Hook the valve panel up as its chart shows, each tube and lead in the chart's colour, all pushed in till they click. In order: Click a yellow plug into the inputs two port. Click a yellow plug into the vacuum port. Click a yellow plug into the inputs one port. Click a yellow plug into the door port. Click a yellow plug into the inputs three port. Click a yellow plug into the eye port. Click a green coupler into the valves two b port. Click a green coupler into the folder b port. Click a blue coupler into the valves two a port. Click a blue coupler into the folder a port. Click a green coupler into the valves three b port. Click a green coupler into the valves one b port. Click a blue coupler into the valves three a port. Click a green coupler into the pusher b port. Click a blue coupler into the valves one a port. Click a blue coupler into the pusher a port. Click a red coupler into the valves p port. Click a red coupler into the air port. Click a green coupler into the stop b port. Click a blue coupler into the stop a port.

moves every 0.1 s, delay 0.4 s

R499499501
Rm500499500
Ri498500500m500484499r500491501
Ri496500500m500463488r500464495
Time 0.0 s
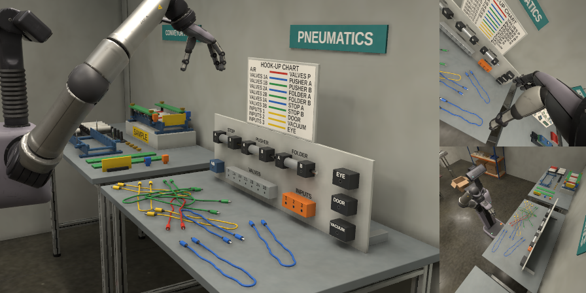C513 R488526580500600500591500540081t513490603i518589604m503590605r489590602e426532534

Ri496500500m501453468r502447473
Ri497500500m502465463r502458456
Rm501485474
hold
Rm500499495r500499494
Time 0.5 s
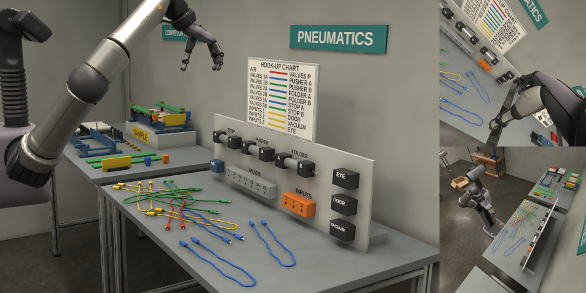C513 R489526580500600500592500540064t513490603i514589604m504544584r490542587e426532534

Rm500500496r500500496
R499497501
R499490501e500491500
R499481501e500482500
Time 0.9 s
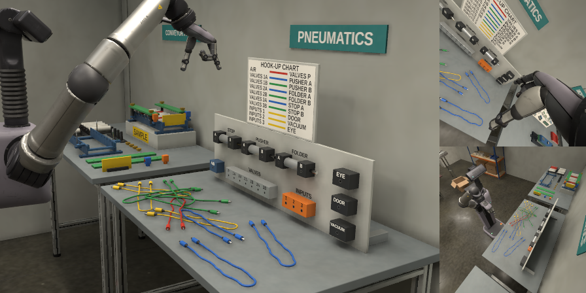C513 R489526580500600500592500540061t513489603i513589604m505536566r491533559e426532534

R498474502e500474500
R498473501e500474499
R499478501e500478498
hold
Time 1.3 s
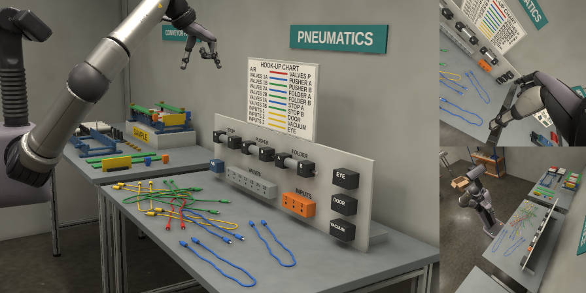C513 R489524580500600500592500540061t513489603i513589604m505537563r491534556e426530534

hold
R499499501
hold
hold
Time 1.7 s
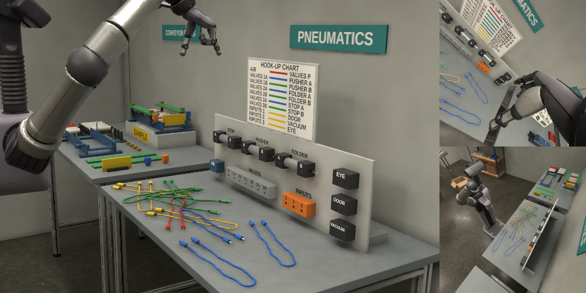C513 R488516580500600500591500540061t513489603i513589604m505537563r491534556e426522534

hold
R499500501
R502503502
R505506504499500500500
R508511506498500500500
R511515507497500500500e501500502
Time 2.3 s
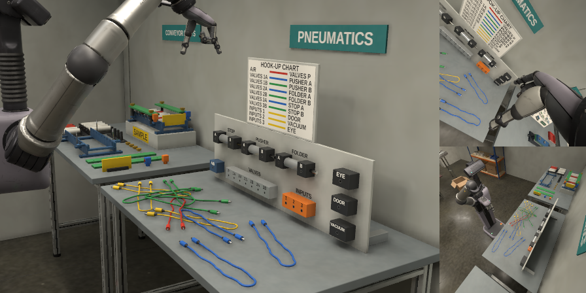C513 R488516580500600500592500540061t513489603i513589604m505537563r491534556e426522534

R514520508497500499500e501500501
R517525508497500500500e501500501
R520531508497500500500e503502502
R523537507496501500500e504502503
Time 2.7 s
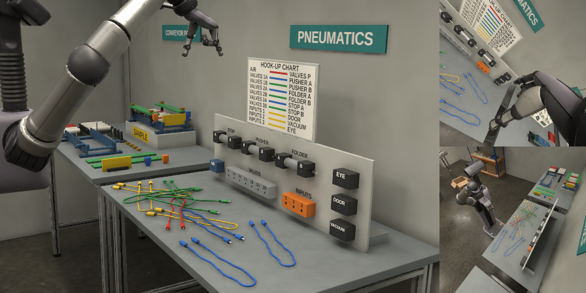C513 R491519581500600499591501540061t513489603i513589604m505537563r491534556e427523534

R525543505496501500500e504503503
R526548502496501501500e505503503
R527554498496502502500e505504503
R527560494496503502500e506504503
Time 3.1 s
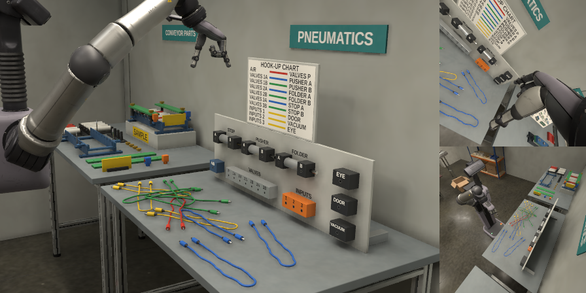C513 R497528584500600495592502540061t513489603i513589604m505537563r491534556e428523535

R527565488496504502500e505504502
R526569480496504502500e505504502
R524572471497506502500e505504502
R521574462497507502500e505504501
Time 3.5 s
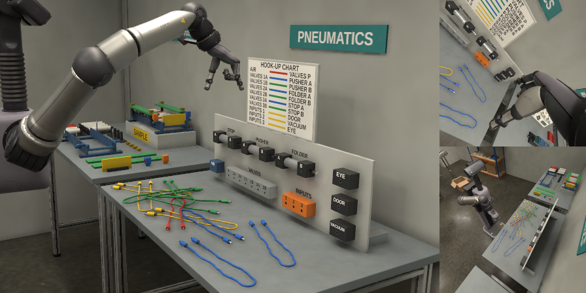C513 R506545584498599490592506538061t513489603i513589604m505537563r491534556e430524536

R517575452497509502500e504504501
R512574442496511501500e504504501
R507571431496513500500e503504501
R501566421496515499500e503503500
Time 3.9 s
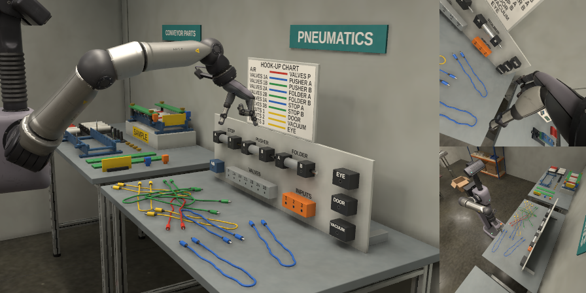C513 R516572574494599486594510532061t513489603i513589604m505537563r491534556e431526537

R495561410495517497500e503503500
R487556398494519495500e503503498
R477554387492521493500e504506495
R463553377491521492500e505509490
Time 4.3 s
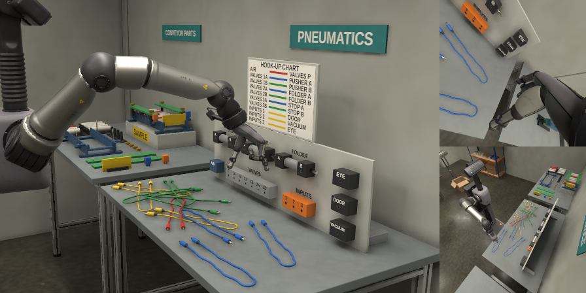C513 R520594556491598483597513520061t513489603i513589604m505537563r491534556e433527537

R449553373491520490500
R438548379491516488500
R436539396492509487500e507519479
R443526422496501486500e506519480
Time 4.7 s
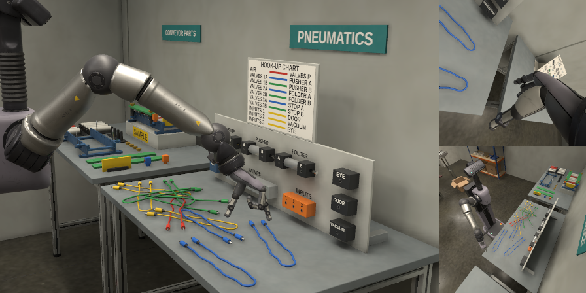C513 R515614521492597479600508497061t513489603i513589604m505537563r491534556e434529535

R456515451502492485500e504518481
R470505480510483486500e502516483
R480498505517476489500e501513485
R483494524524473494500e499510487
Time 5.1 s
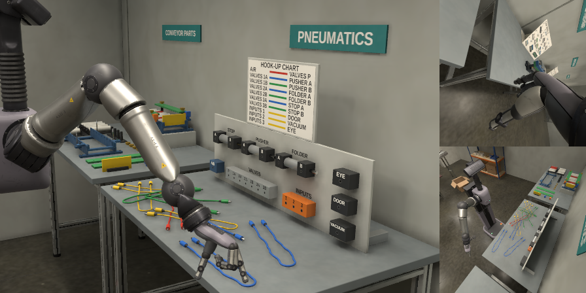C513 R496630480501595470598493480061t513489603i513589604m505537563r491534556e436534528

R479493535528472501500e499507489
R471492539530473508500e498506490
R462491539531475515500e498505491
R455489536531477521500e499506492
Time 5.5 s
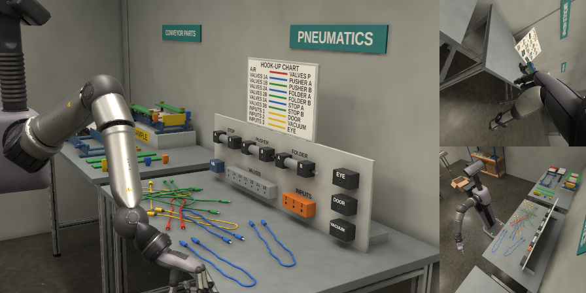C513 R487632474520597484598479498061t513489603i513589604m505537563r491534556e436539523

R449488531529479526500e499506493
R446486524525479529500e501507494
R448485516519477529500e502509495
R458488508510470522500e507513499
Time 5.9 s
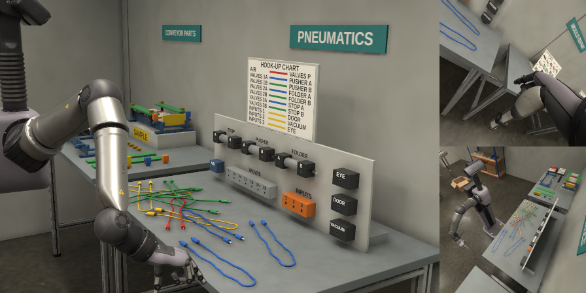C513 R476630487510597523597485521061t513489603i513589604m505537563r491534556e435540520

R480496501500465508500e510516502
R503506497494464493500e512517504
R519513497492468484500e510515505
R524515497492474480500e509514504
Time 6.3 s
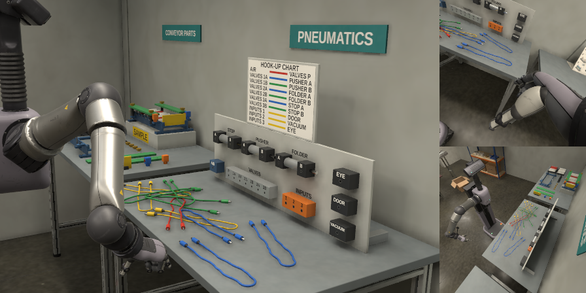C513 R457625496471584546590507544061t513489603i513589604m505537563r491534556e436543519

R524514498492479481500e507511504
R522512499493482482500e506508504
R519510501494485485500e505507503
R515508501496488488500e504506502
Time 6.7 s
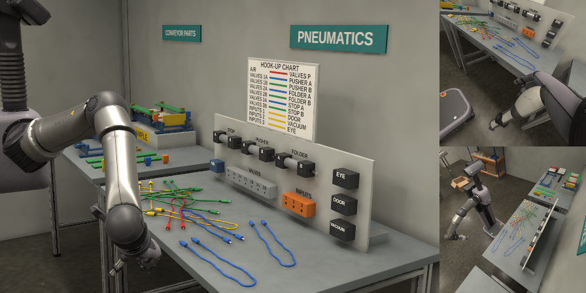C513 R457627494461588527566507575061t513489603i513589604m505537563r491534556e440548520

R512506501497491491500e503506501
R508503500498494494500
hold
R501500501499499498500
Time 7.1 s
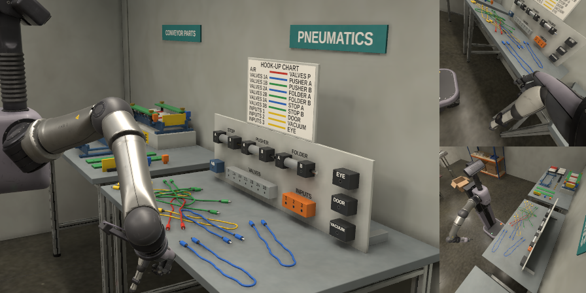C513 R465632493475596513550501587061t513489603i513589604m505537563r491534556e442550522

hold
hold
hold
hold
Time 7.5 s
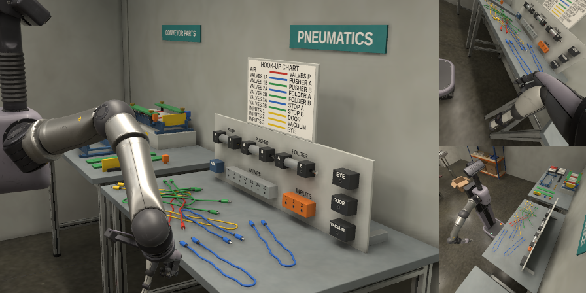C513 R468633493481598509543500590061t513489603i513589604m505537563r491534556e442551522

hold
R499498502
hold
hold
R499499501
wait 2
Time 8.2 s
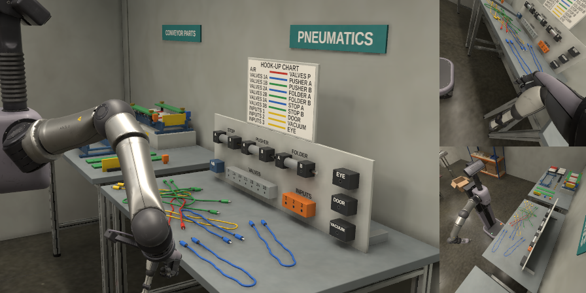C513 R468633493481598509543500590061t513489603i513589604m505537563r491534556e442551523

B501498503
B504493512
B509485526
B514477540
B518470552
B522464562
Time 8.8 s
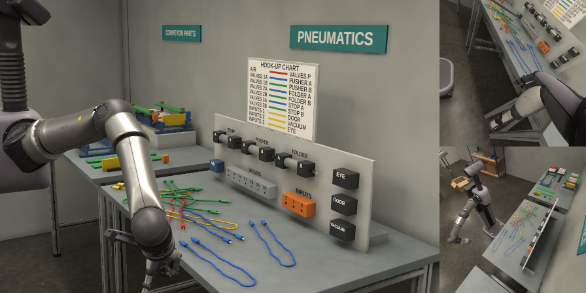C513 R468633493481598509543500590061t513489603i513589604m505537563r491534556e444551523

B525460570
B528457575
B529456579
B529455579
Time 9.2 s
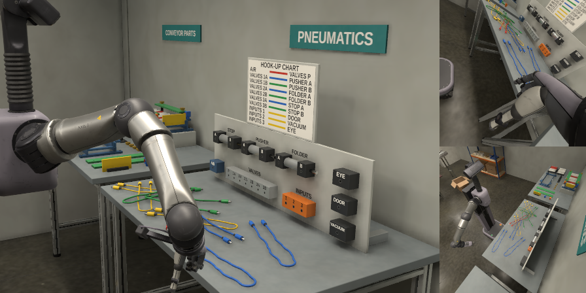C513 R488633502480598507531500595061t513489603i513589604m505537563r491534556e462551529

B528457577
B526459572
B523464564
B519469554
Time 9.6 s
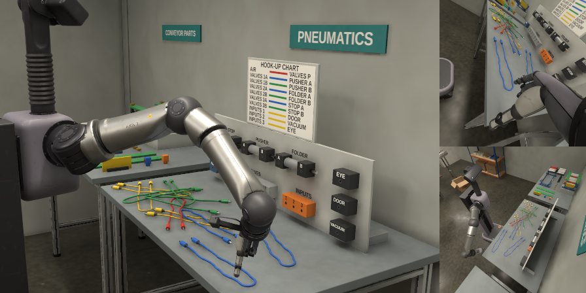C513 R520633522479598502510500599061t513489603i513589604m505537563r491534556e490551544

B515476543
B510483530
B505491516
hold
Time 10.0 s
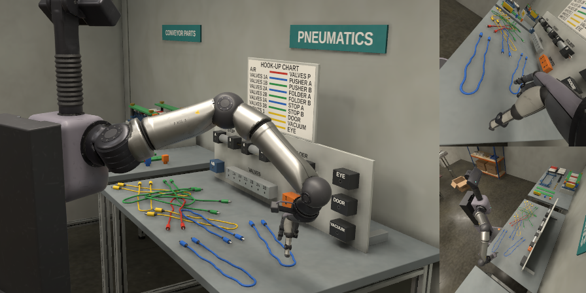C513 R545634547479598498490500600061t513489603i513589604m505537563r491534556e510550561

hold
hold
hold
hold
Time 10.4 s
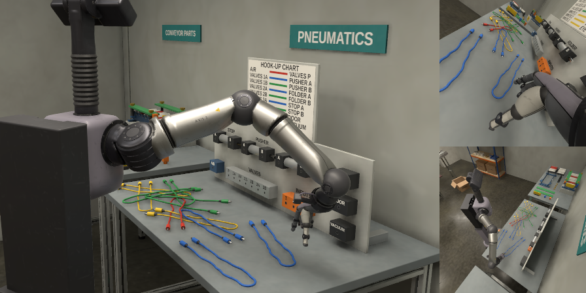C513 R553633558479598496483500598061t513489603i513589604m505537563r491534556e515550567

hold
hold
Rt500501500
R500503502t500508501i500492501
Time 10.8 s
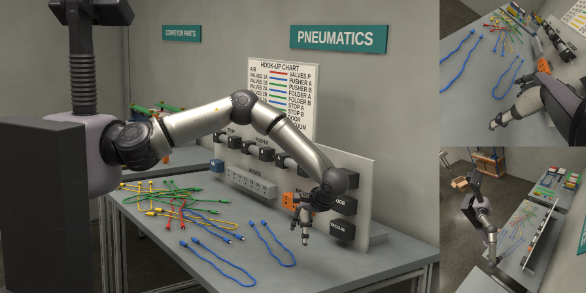C513 R553633558480598496483500599061t513489603i513589604m505537563r491534556e515551567

R501509503t500511498i500489497
R502518506t500513492i500486490
R503526508t500513487i500488487
R504531510t500510489i500490491
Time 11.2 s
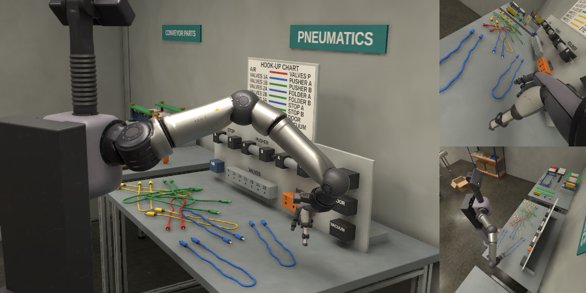C513 R553633558480598496483500599060t513490603i513588604m505537563r491534556e515551567

R505531510t501511494i501490496
R504526508t501510498i501491499
R502518506t501505499i501495499
R501510504i501496500
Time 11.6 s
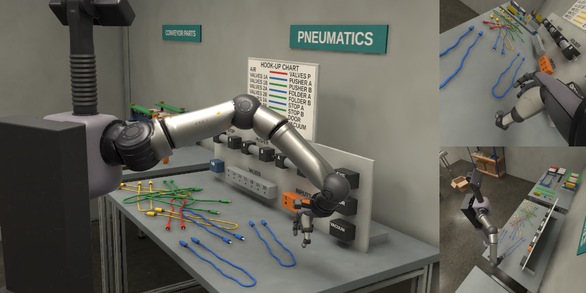C513 R554640560479598496483500598033t513508595i513569594m505537563r491534556e517556567

hold
R499500501t500501500i500498500
Rt500503500
Rt499501499i500498499r500500499
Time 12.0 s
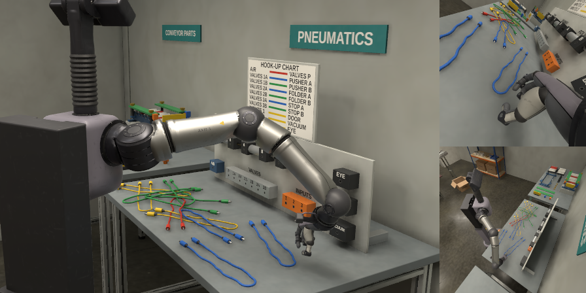C513 R555649562479598496483500598019t514517591i514560591m505537563r491534556e518562566

Rt500502500i500499500
R496502501t500504499i500496499m500500499
R493505503500501500500t500509498i501492497m501500497r500500498
R488510506500504500500t500501500i500501500m501500500r501500500
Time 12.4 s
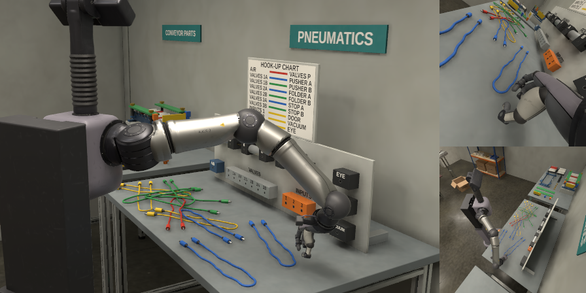C513 R556649563480598496483500599016t514519591i514558591m505537563r491534556e518562566

R484515508500505500500m500500501r500500501
R483517508500506500500
R485518506500504500500
R490516504500503500500e501504497
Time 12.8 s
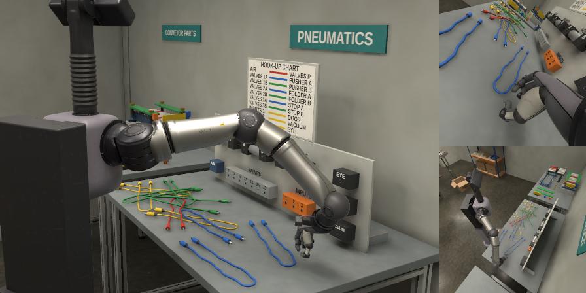C513 R554650563480598496483500599008t514524589i515553590m505536561r491534554e518562567

R495514502
R498510501
R499507500
hold
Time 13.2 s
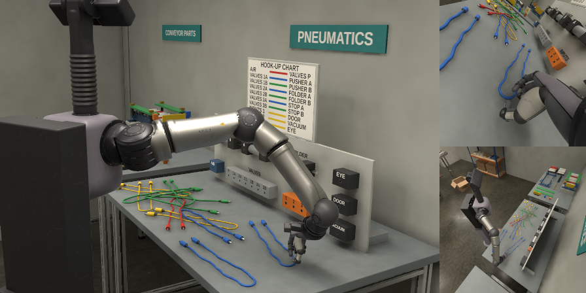C513 R549656566479598498489500599013t514522590i514558591m505536562r491534556e518563568

hold
hold
Rt500504500i500496500
hold
